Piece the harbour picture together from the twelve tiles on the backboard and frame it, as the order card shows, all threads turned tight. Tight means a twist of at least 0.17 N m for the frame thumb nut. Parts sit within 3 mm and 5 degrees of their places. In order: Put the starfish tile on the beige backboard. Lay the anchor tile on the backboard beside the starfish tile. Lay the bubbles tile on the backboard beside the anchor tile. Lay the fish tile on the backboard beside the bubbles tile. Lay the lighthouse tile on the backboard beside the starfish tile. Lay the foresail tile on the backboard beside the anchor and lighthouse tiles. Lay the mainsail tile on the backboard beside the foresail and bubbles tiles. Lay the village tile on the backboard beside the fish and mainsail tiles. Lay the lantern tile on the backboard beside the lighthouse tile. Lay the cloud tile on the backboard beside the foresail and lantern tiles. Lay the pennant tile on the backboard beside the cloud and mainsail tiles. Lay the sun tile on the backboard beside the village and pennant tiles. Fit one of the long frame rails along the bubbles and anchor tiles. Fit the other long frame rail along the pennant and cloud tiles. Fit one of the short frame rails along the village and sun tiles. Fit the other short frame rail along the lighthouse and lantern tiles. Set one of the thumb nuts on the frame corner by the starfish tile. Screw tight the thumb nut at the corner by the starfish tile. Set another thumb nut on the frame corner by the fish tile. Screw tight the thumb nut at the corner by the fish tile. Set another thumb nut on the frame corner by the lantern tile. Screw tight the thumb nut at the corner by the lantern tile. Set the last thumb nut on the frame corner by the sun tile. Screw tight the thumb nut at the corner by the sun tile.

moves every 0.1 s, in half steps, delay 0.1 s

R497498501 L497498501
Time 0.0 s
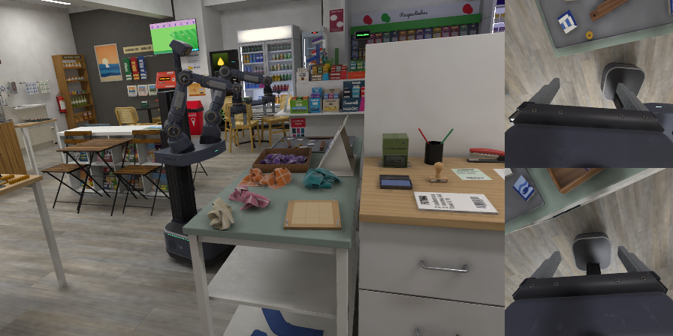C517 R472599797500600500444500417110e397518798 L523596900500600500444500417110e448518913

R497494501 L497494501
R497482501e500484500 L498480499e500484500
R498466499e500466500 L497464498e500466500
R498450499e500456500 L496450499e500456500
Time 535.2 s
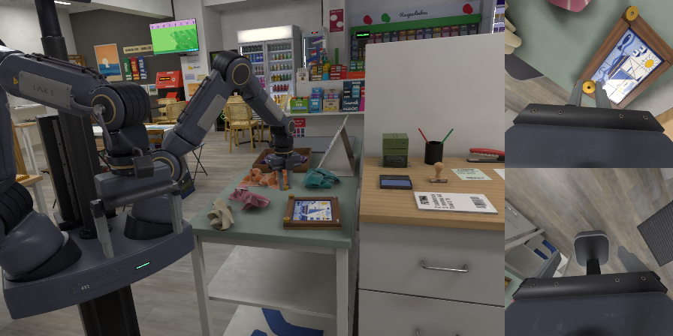C517 R450576384500600500420500441110e380495409 L523618553500600500594500533022e486508507

hold
L502498497500496500500
L513500492500490500500
L537502477500474500500
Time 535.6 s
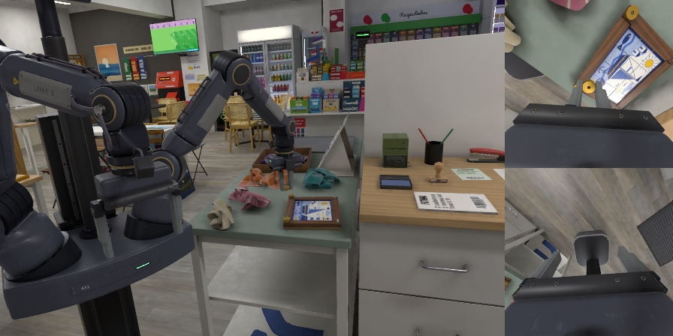C517 R450576383500600500420500441110e380495409 L524619552500600500593500536022e487509506

L561506464500456500500
L582514449500440500500
L598520441501430498500
L607528435501424498500
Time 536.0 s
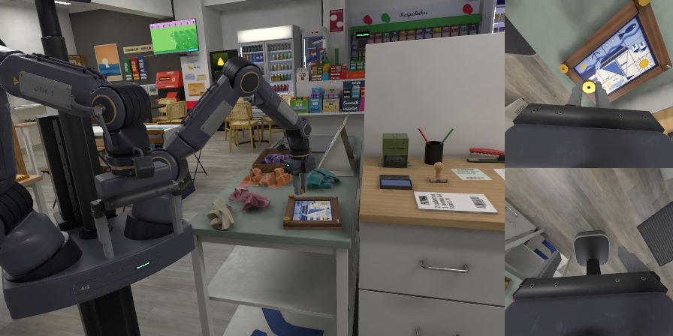C517 R451576383500600500420500441110e380495409 L538621544499600500576501565022e492513501

L605534438500424500500
L593536444498432499500
L573530455499446497500
L545520470501464498500
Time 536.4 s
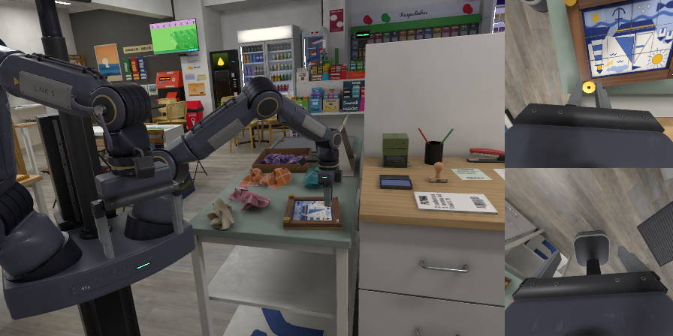C517 R451576383500600500420500441110e380495409 L559628531499600500535501594022e505528491

L523510484501480498500
L507502497
hold
L496498502500500500500
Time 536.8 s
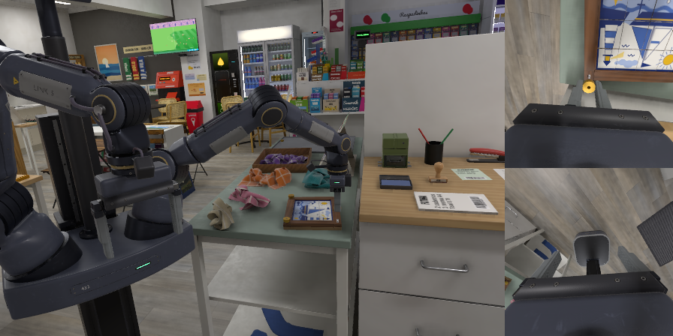C517 R450576383500600500420500441110e379495409 L565631528500600500522500597022e508534489

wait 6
L500498500
L500502500
L499508502
L499516502
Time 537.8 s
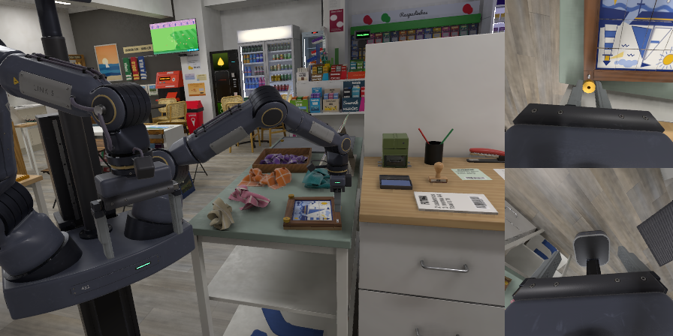C517 R451576383500600500420500441110e379495409 L565631528500600500522500597022e508534489

L500522500
L498526499
L497524501
L497518501
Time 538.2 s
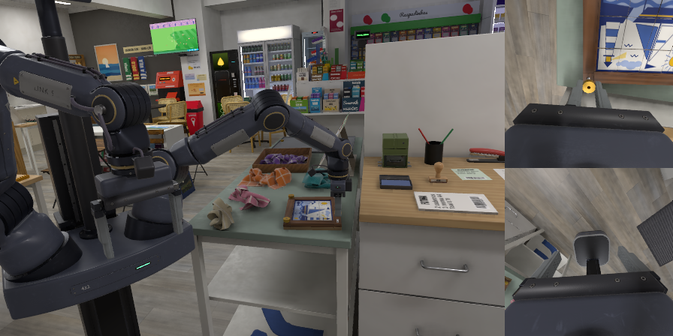C517 R451576383500600500420500441110e379495409 L565636528500600500522500597022e510537489

L497514501
L497512501
L497510501
L497508501
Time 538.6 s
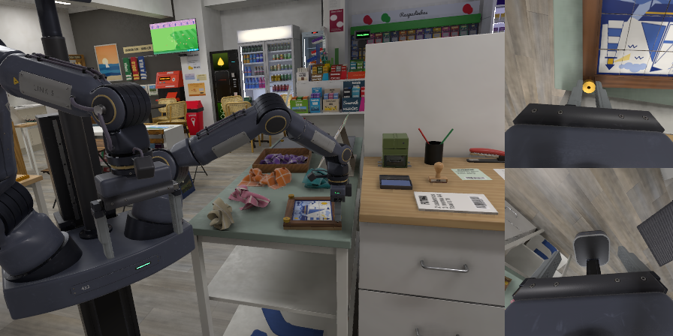C517 R450576383500600500420500441110e379495409 L565640528500600500522500597022e511540489

L497504501
hold
L497500501
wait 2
L497500501500520500500
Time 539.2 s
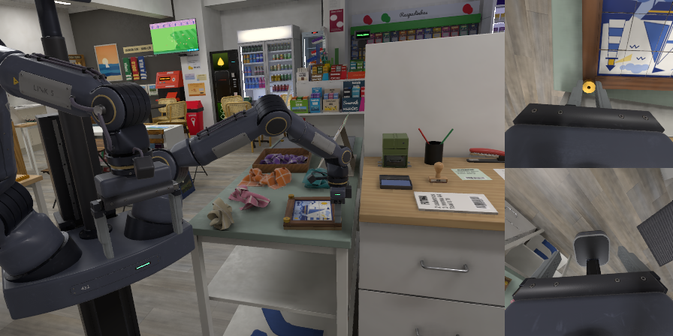C517 R450576383500600500420500441110e380495409 L565641528500600500522500597022e511540490

L497500501500546500500
L497500501500576500500
L497500501500596500500
L497500501500604500500
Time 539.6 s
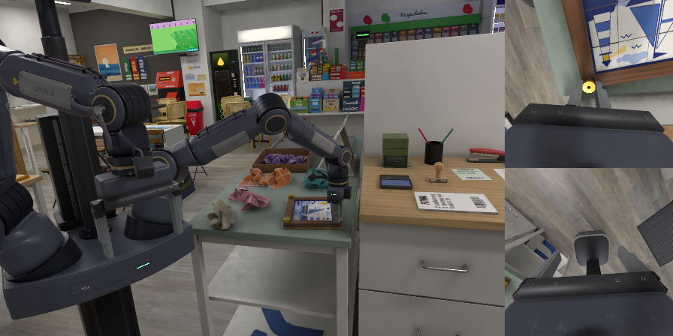C517 R451576383500600500420500441110e380495409 L565641528500600500551500586022e511539491

L497500501500608500500
L497500501500610500500
L497500501500610500500
L499500502500606500500
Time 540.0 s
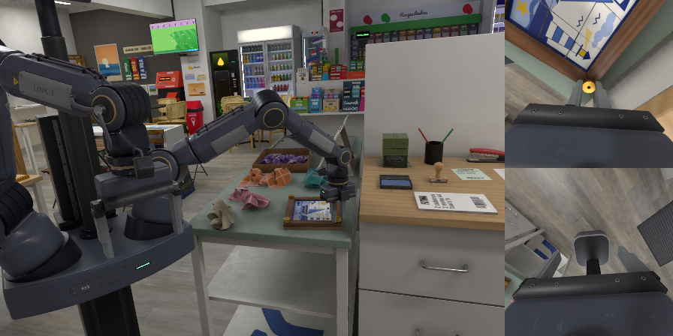C517 R450576383500600500420500441110e380495409 L565641528500600500597500525022e509537496

L499500502500610500500
L499500502500608500500
L499500502500608500500
L499500502500608500500
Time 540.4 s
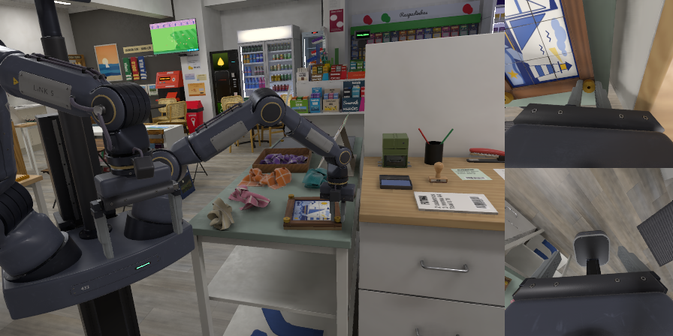C517 R450576383500600500420500441110e380495409 L565641528500600500587500450022e508535502

L499500502500608500500
L500500500500608500500
L500500500500610500500
L500500500498608499500
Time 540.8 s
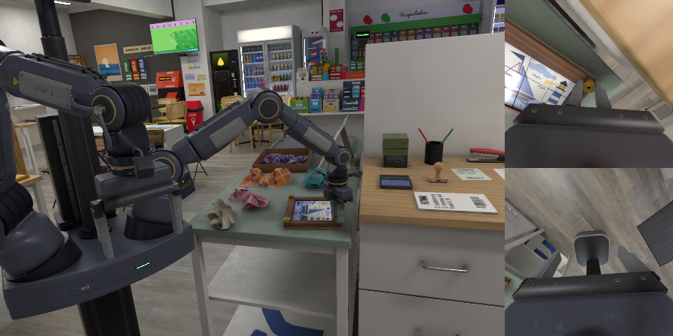C517 R450576383500600500420500441110e380495409 L565641528500600500516500401022e506534508

L500500500498606499500
L500500500500608500500
L500500500500606500500
L500500500498608499500
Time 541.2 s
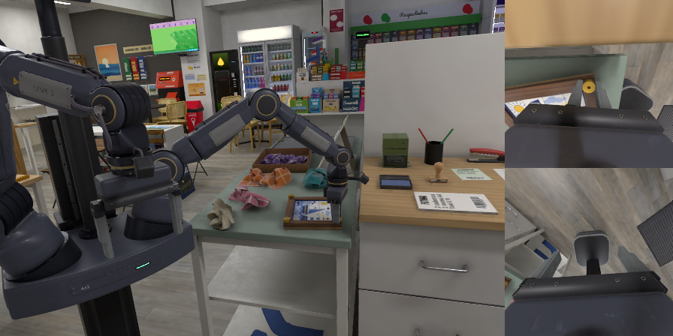C517 R450576383500600500420500441110e380495409 L565641528500600500441500419022e505534513

L498500499498606499500
L498500499498610499500
L498498499500608500500
L498498499500610500500
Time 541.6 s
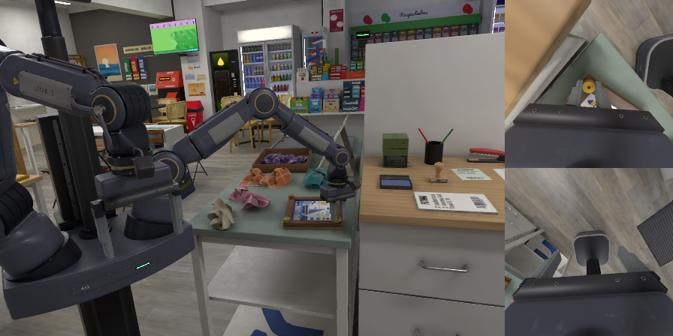C517 R451576384500600500420500441110e380495409 L565641528500600500401500483022e503535518

L498498499498608499500
L498498499498606499500
L498498499500604500500
L498498499500586500500
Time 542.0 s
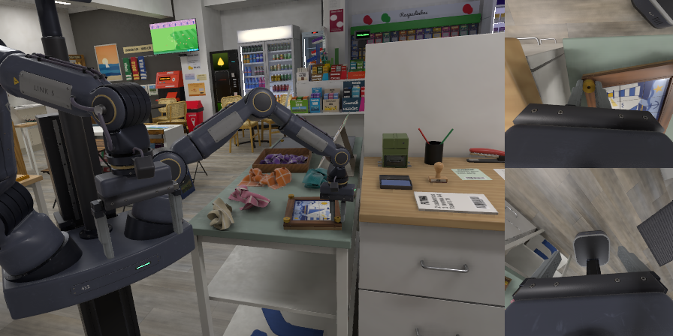C517 R451576383500600500420500441110e380495409 L565641528500600500413500550022e502536522

L498498499498562499500
L498498499500534500500
L497498501500512500500
hold
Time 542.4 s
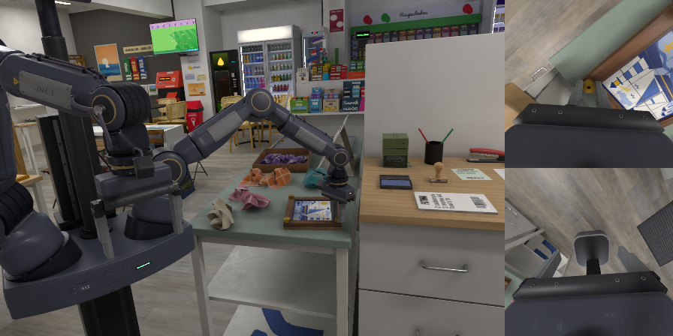C517 R451576383500600500420500441110e380495409 L565641528500600500446500584022e501536525

hold
L497498501500500500512
hold
hold
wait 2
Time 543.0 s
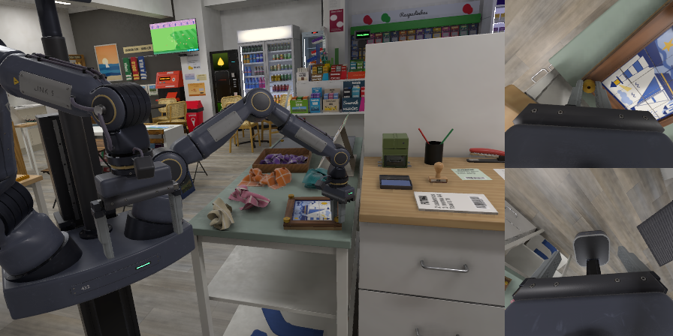C517 R451576383500600500420500441110e380495409 L565641528500600500447500585032e501536525

hold
L497498501500496500500
L497498501500478500500
L498498499500454500500
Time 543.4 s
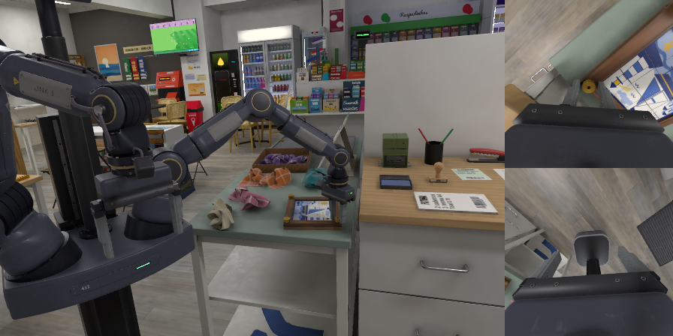C517 R451576383500600500420500441110e380495409 L565642528500600500445500583034e501536525

L498498499500426500500
L497498501500404500500
L497496501500396500500
L497496501500392500500
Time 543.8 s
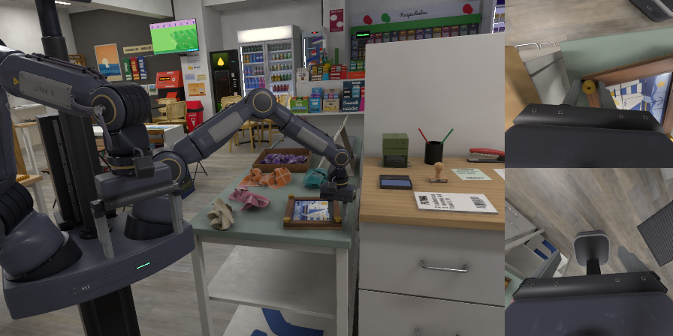C517 R451576383500600500420500441110e380495409 L565642528499600500405499531034e503535520

L498498499500392500500
L498498499500392500500
L499498502500392500500
L497498501500392500500
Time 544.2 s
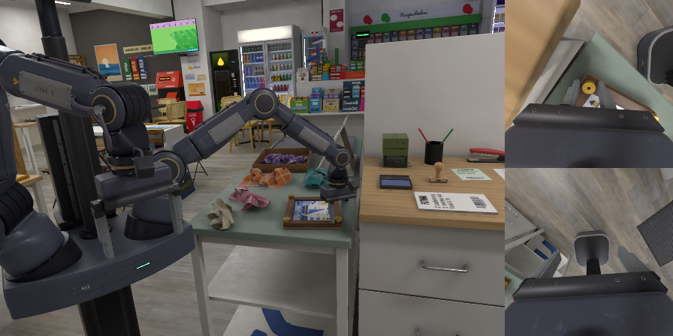C517 R451576383500600500420500441110e380495409 L565642528499600500407499463034e504535517

L497498501500394500500
L497498501502392501500
L497498501502394501500
L498498499500392500500
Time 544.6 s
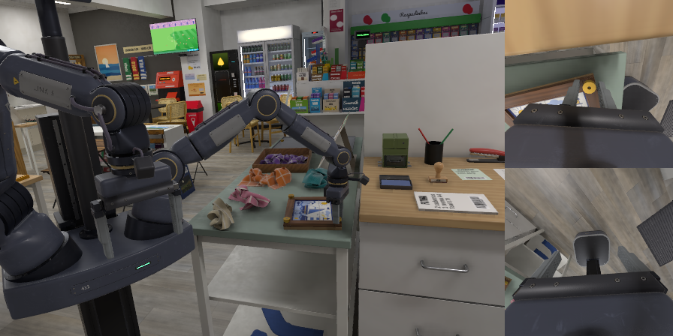C517 R451576383500600500420500441110e380495409 L565642528499600500470500405034e506534510

L497498501500394500500
L497498501500394500500
L497498501500392500500
L496498499500392500500
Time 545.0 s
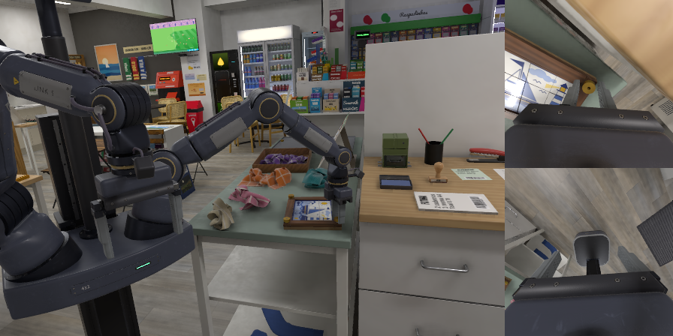C517 R451576383500600500420500441110e379495409 L565642528500600500537500407034e507535507

L497498501500392500500
L498498499500394500500
L498498499500392500500
L497496501500394500500
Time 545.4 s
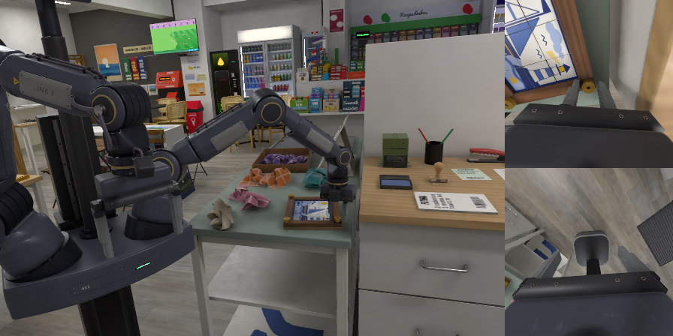C517 R451576383500600500420500441110e379495409 L565642528500600500592500460034e508536501

L497498501500392500500
L497498501500394500500
L497498501500394500500
L497498501500392500500
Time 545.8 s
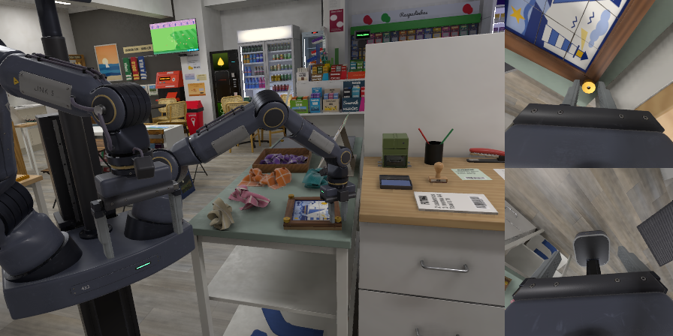C517 R451576383500600500420500441110e379495409 L565642528500600499589500546034e510537495

L497498501502394501500
L497498501502396501500
L497498501500416500500
L497498501500438500500
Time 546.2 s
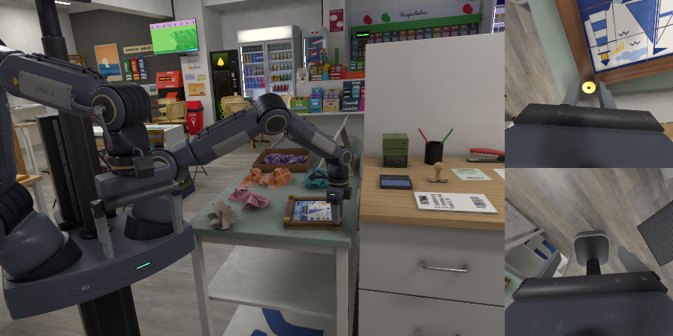C517 R451576383500600500420500441110e379495409 L565642528500600500536500593034e511540491

L497496501500466500500
hold
hold
L497498501500500500482
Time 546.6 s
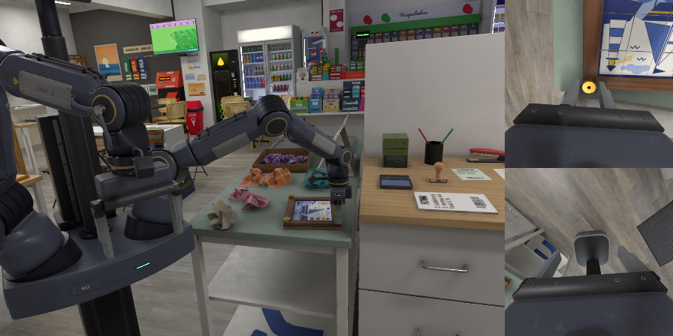C517 R451576383500600500420500441110e379495409 L565642528499600500522500598034e511540490

hold
hold
hold
hold
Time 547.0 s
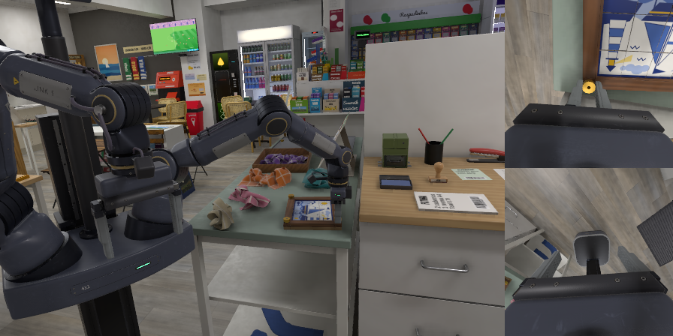C517 R451576383500600500420500441110e379495409 L565642528499600500521500598022e511540490

hold
L497498501500504500500
L497498501500522500500
L497498501498546499500
L497498501498574499500
L497498501500596500500
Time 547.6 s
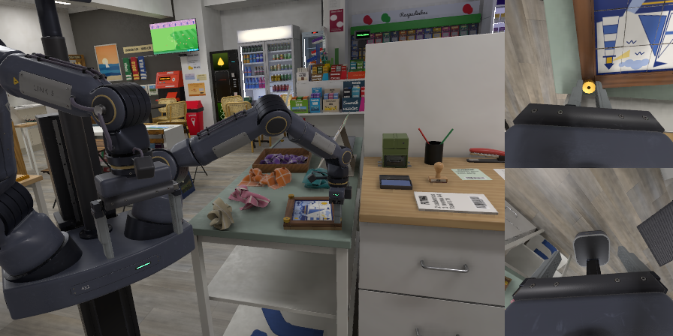C517 R451576383500600500420500441110e379495409 L565642528500600500544500590022e511539492

L497498501500604500500
L497498501498608499500
L497498501498608499500
L497498501498606499500
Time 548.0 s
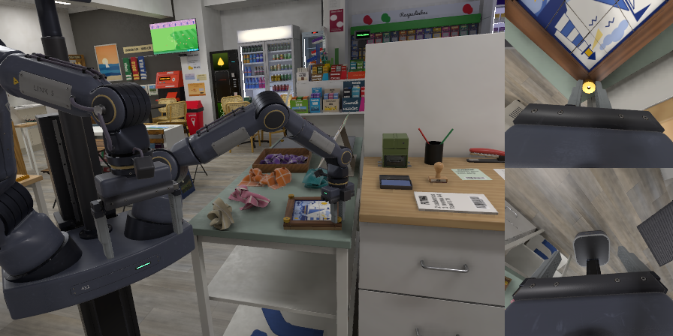C517 R451576383500600500420500441110e379495409 L565642528499600500590500544022e510537495

L499498502498608499500
L499498502498606499500
L499498502500608500500
L499498502500606500500
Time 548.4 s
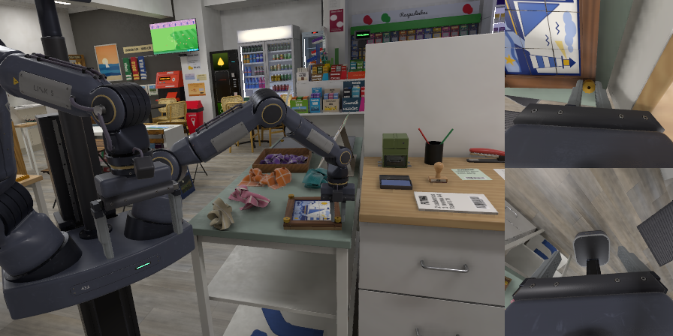C517 R450576383500600500420500441110e380495409 L565642528500600500595500467022e508536501

L499498502498608499500
L499498502498608499500
L500498500498608499500
L500498500499606497500
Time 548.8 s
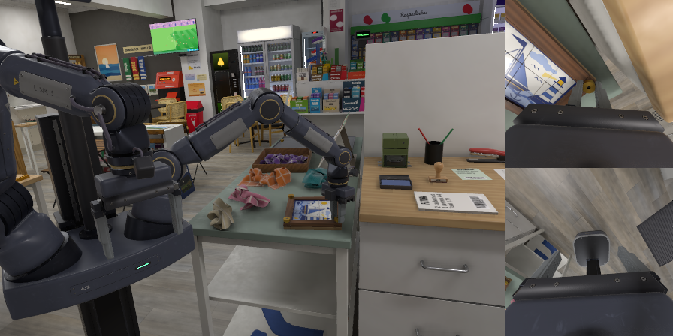C517 R451576383500600500420500441110e380495409 L565642528499600500544500410022e507535506

L500498500499608497500
L500496500498608499500
L500496500498608499500
L500496500498610499500
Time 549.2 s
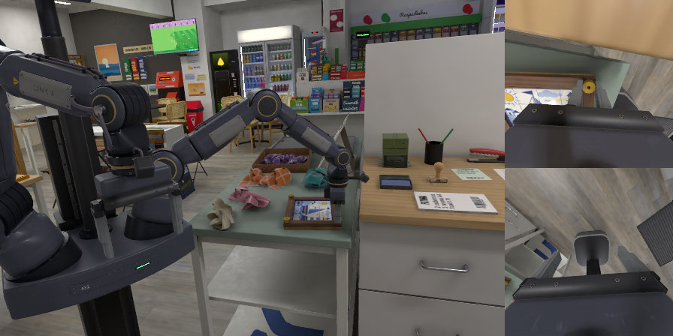C517 R451576383500600500420500441110e380495409 L565642528499600500458500409022e505534512

L498496499498606499500
L498496499498608499500
L498496499498608499500
L498496499498608499500
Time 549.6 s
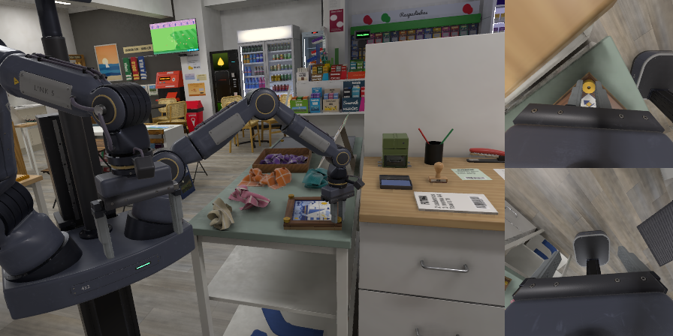C517 R451576384500600500420500441110e380495409 L565642528500600500410500456022e504535516

L498496499498608499500
L497496501498608499500
L497496501498608499500
L497496501500602500500
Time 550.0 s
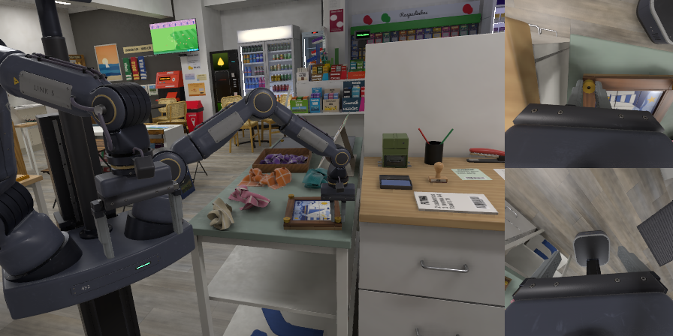C517 R451576383500600500420500441110e379495409 L565642528500600500409500542022e502536522

L497496501500584500500
L497496501498562499500
L497496501500534500500
hold
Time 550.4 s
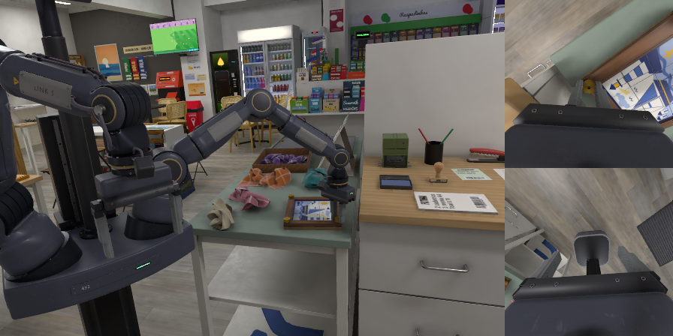C517 R451576383500600500420500441110e379495409 L565642528500600500442500582022e501537525

L497496501500502500500
hold
hold
hold
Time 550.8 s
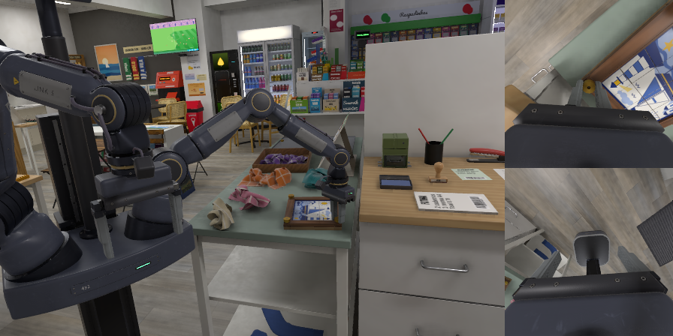C517 R451576383500600500420500441110e379495409 L565642528500600500447500585022e501537525

hold
hold
L497494501
hold
hold
L497494501500500500512
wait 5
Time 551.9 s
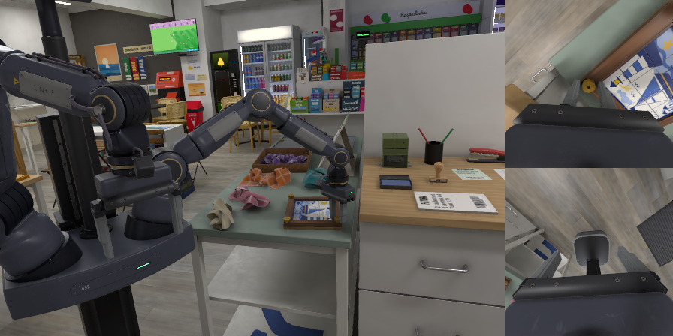C517 R450576383500600500420500441110e379495409 L565641528500600500447500585034e501536525

L497500501500488500500
L497498501500466500500
L496498499500440500500
L497498501500414500500
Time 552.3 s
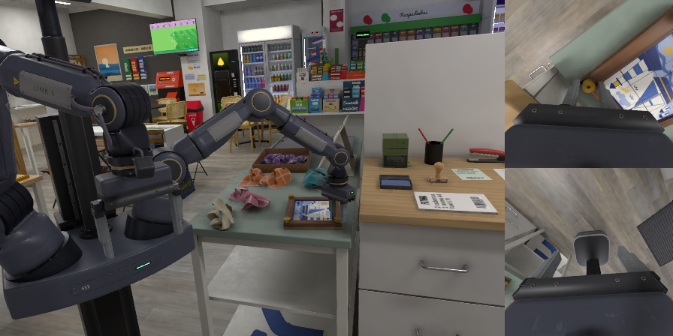C517 R451576383500600500420500441110e380495409 L565641528500600500434500575034e502536523

L497498501500398500500
L497496501500394500500
L498496499500392500500
L497498501500392500500
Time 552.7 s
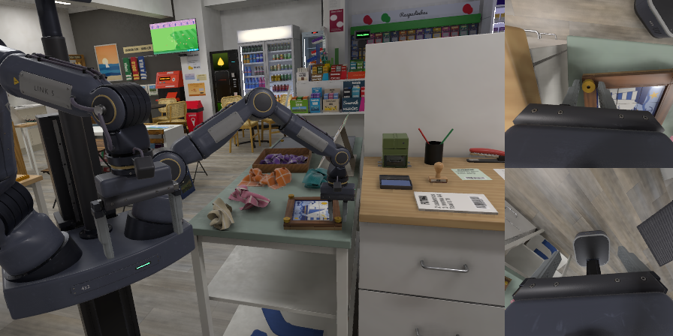C517 R451576383500600500420500441110e380495409 L565641528500600500401500512034e503535519

L497498501500392500500
L497498501500394500500
L498498499500394500500
L498498499500392500500
